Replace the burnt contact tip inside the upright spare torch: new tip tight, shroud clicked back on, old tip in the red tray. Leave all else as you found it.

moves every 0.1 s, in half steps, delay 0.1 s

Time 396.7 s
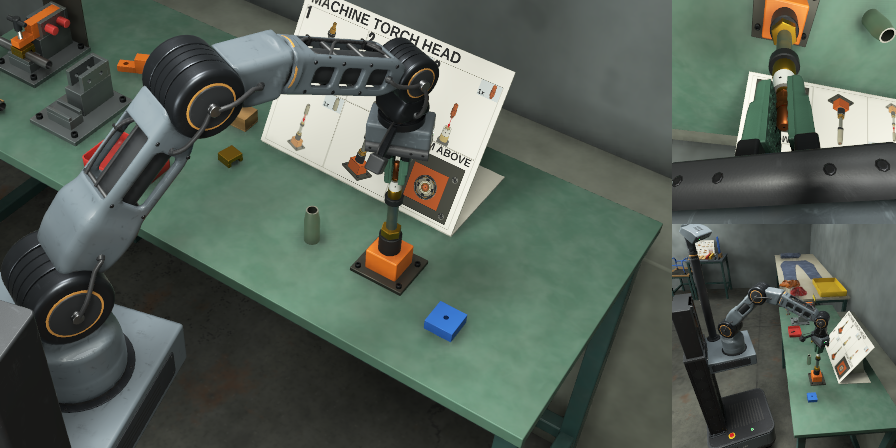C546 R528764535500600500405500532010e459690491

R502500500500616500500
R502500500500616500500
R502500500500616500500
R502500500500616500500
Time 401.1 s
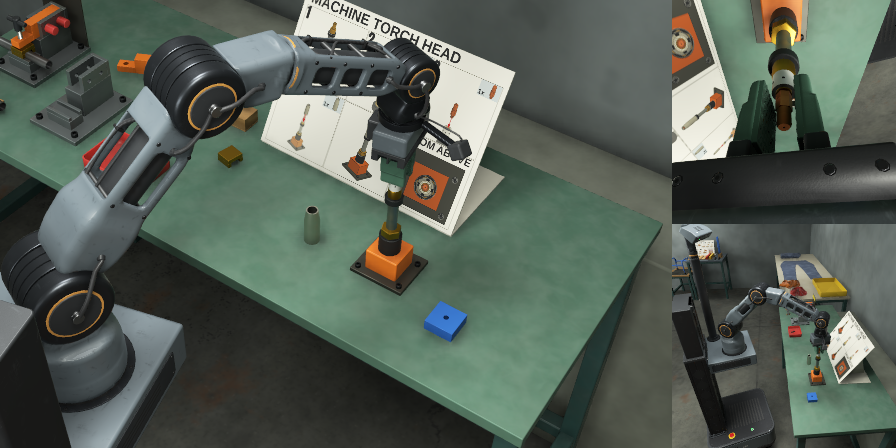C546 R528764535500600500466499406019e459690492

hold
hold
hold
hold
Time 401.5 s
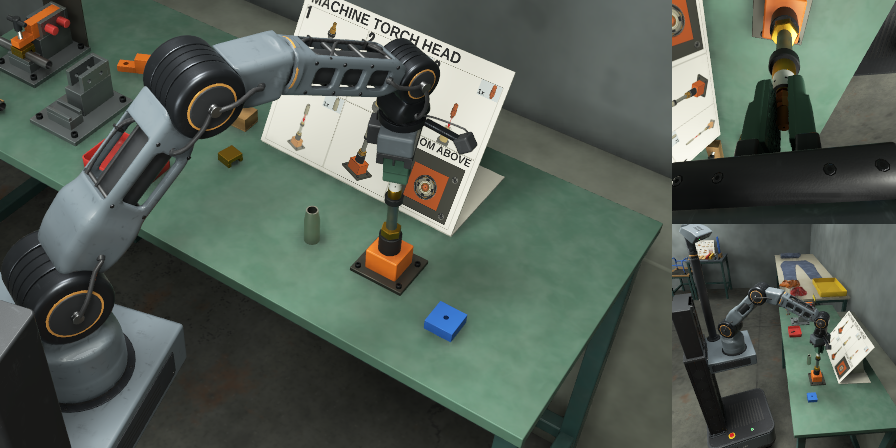C546 R528764535500600500476500403010e459690491

hold
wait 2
R500500500498548500500
R500500500498596500500
R500500500500614500500
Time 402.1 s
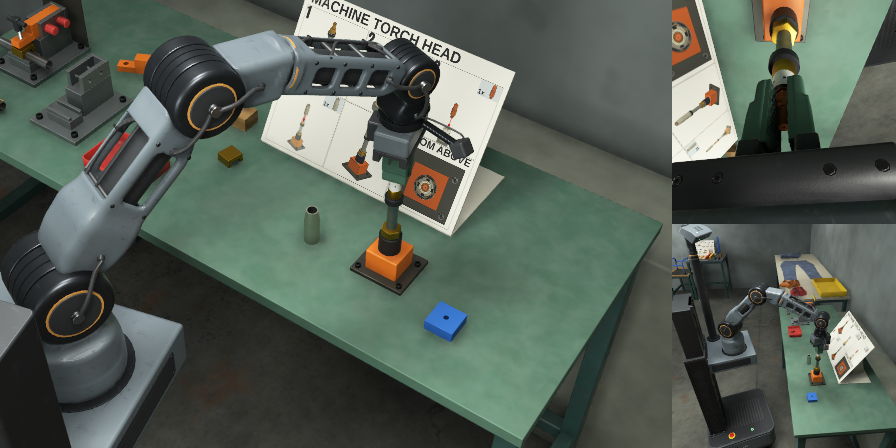C546 R528764535500600500453500411010e459690491

R500500500500616500500
R500500500500616500500
R500500500500616500500
R500500500500616500500
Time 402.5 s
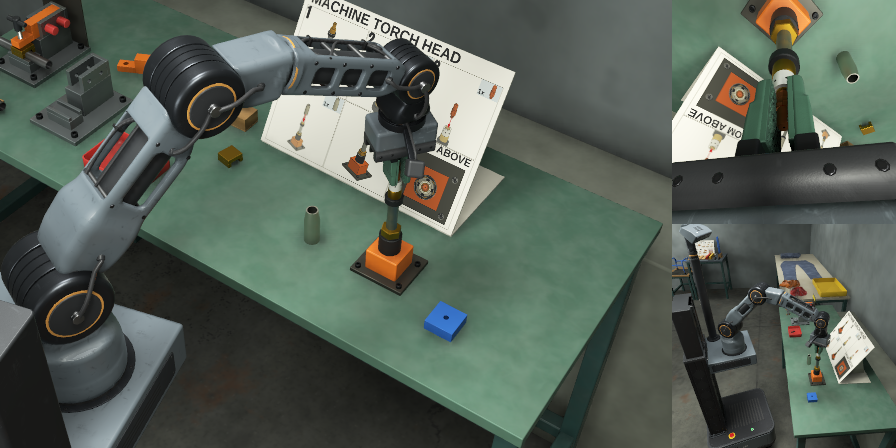C546 R528764535500600500402500478010e459690491

R500500500500616500500
R502500500500616500500
R502500500500616500500
R502500500500618500500
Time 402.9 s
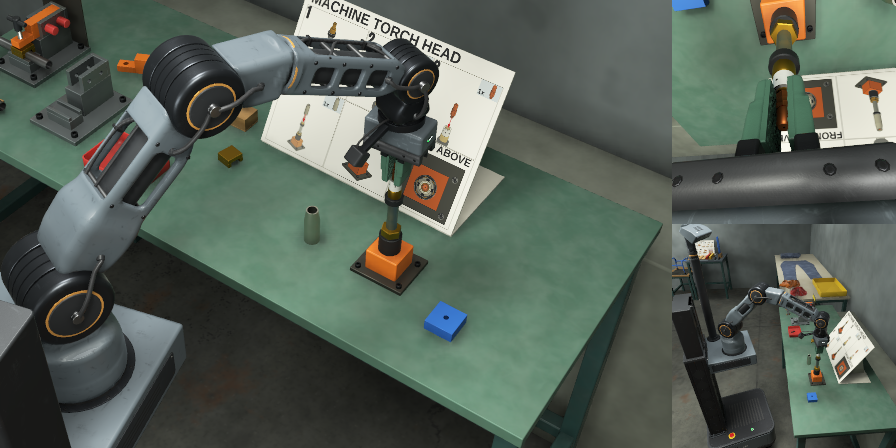C546 R527764535500600500420500560010e459690491

R502500500500618500500
R502500500500616500500
R502500500500616500500
R502500500500616500500
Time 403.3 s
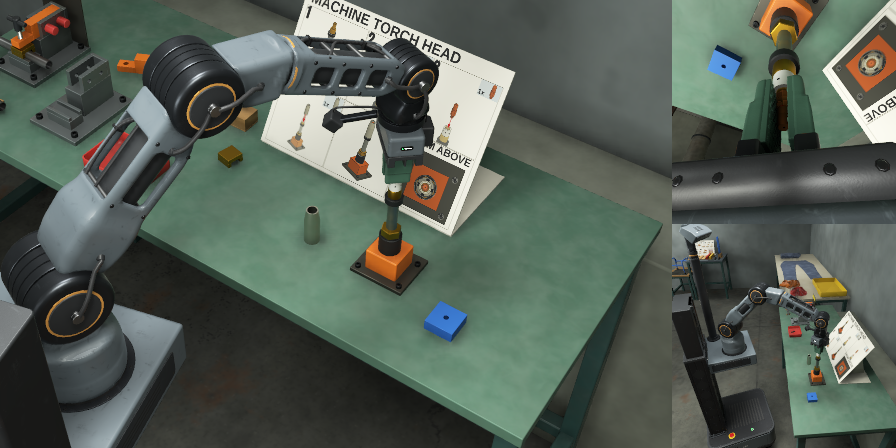C546 R527764535500600500495500600010e459690491

R502500500500616500500
R502500500500616500500
R502500500500616500500
R502500500500616500500
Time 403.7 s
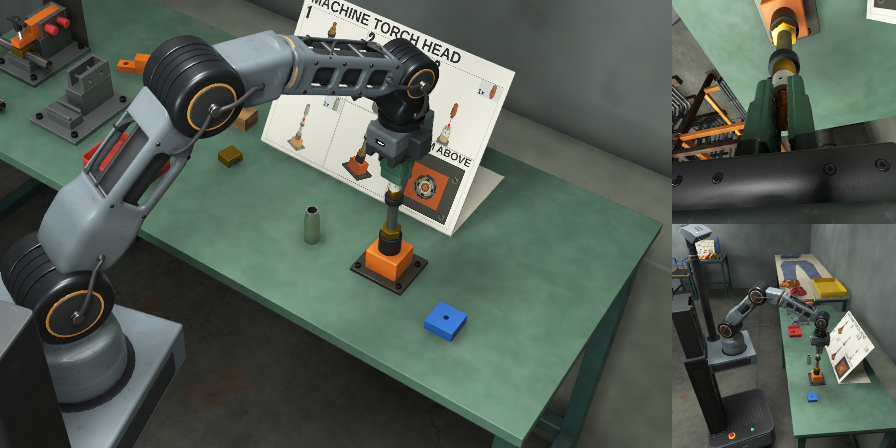C546 R527764535500600500573500568010e459690492

R502500500500616500500
R502500498500618500500
R502500498500618498500
R502500498500616498500
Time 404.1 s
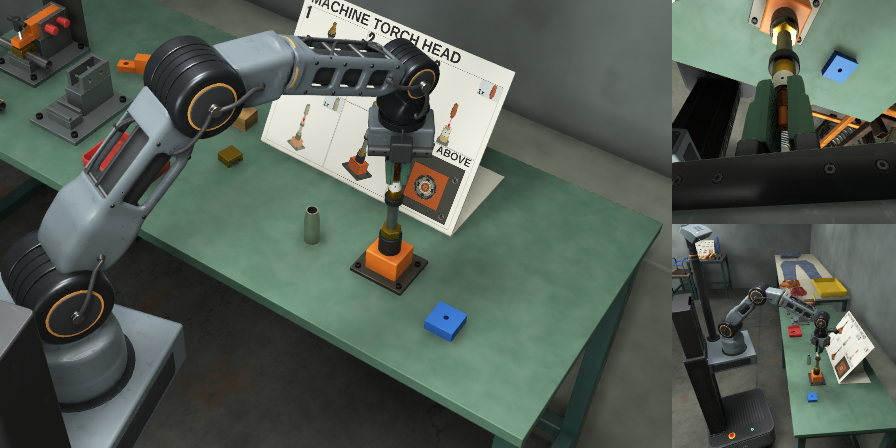C546 R528764535500600500599500487010e459690492

R500500498500608500510
R500500498500568500509
R500498498500524500500
hold
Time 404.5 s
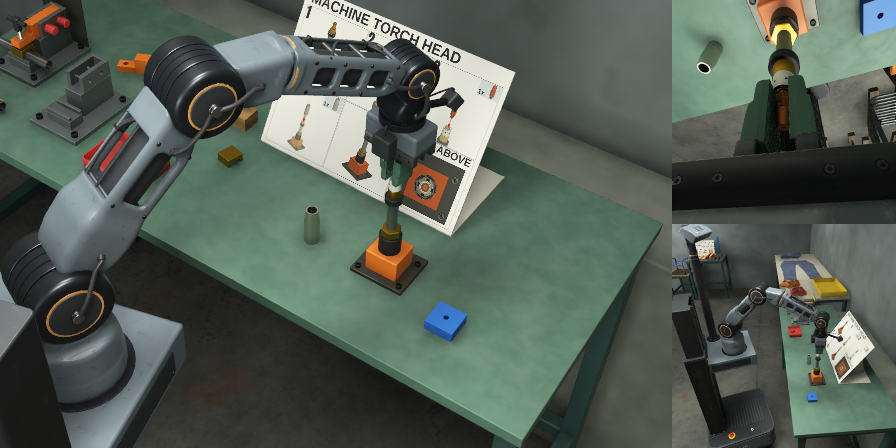C546 R528764535500600500573500431016e459690491

R500500502500492500500
R500502502500454500500
R500500500500412500500
R500500500500392500500
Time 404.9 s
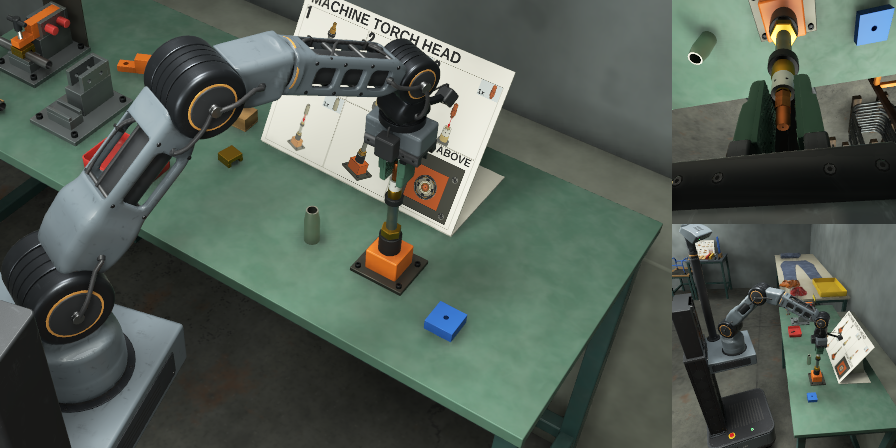C546 R528764535500600500587500450019e459690491

R500500500500388500500
R500500500500388500500
R500500500500388500500
R500500500500388500500
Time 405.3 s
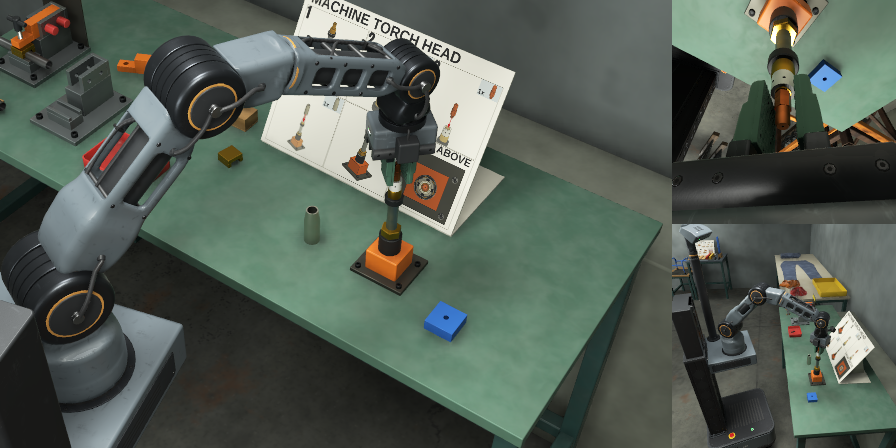C546 R528764535500600500595500531019e459690491

R500500500500390500500
R500500500500390500500
R500500500500388500500
R500500500500388500500
